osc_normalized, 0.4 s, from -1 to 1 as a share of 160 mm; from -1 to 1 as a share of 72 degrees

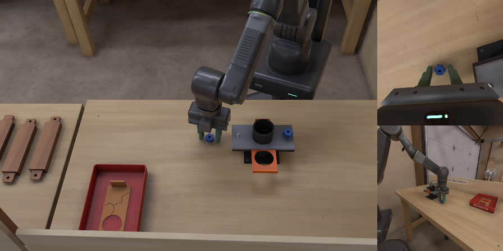R 559 -96 20, 0 0 -100, -14 99 0, 40. Base. Camera 1215 213 972, -55 -31 -78, -43 90 -6

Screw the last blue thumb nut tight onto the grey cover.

[0.000, -0.005, -0.013, 0.000, 0.000, 0.000, 1.00, 0.000, 0.000, 0.000]
